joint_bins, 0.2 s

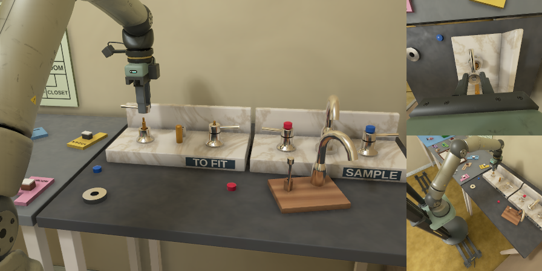R joints -1 41 1 72 -1 67 -90, 661 16 139, -1 0 -100, 100 3 -1, 27. Torso joints 474. Base. Camera -247 -346 460, 90 20 -39, 21 -98 -3

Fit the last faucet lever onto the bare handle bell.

126 131 129 127 129 125 131 1 128 128 128 128
